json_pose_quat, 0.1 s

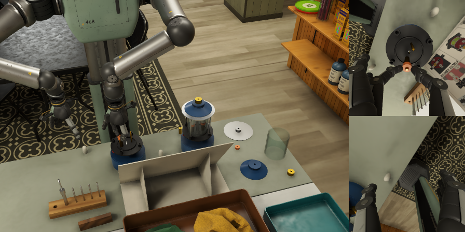R 246 -242 115, 0 1 -100, -81 -58 -1, 126, tips 0 -78 144, 23 77 145, 0 76 145, -23 76 145. L 408 -24 163, 0 -2 -100, 90 43 -1, 16, tips 0 18 145, 23 -84 142, 0 -16 146, -23 -85 142. Base. Camera 1524 -75 1146, -75 19 -63, 26 96 -2
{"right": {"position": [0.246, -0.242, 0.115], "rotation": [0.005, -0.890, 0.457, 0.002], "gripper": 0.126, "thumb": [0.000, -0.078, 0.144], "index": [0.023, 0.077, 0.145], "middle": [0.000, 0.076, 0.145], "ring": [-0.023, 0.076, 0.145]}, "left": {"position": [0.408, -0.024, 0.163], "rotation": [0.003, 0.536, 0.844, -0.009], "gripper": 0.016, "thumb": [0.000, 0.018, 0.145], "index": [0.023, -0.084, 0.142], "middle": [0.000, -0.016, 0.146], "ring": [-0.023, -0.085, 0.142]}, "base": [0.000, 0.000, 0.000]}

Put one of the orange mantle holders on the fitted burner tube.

{"right": {"rotation": [0.005, -0.890, 0.457, 0.001], "middle": [0.000, 0.077, 0.145], "ring": [-0.023, 0.077, 0.145]}, "left": {"position": [0.408, -0.024, 0.158], "rotation": [0.004, 0.536, 0.844, -0.010], "gripper": 0.002, "thumb": [0.000, 0.014, 0.143], "index": [0.023, -0.085, 0.142], "middle": [0.000, -0.010, 0.144]}}
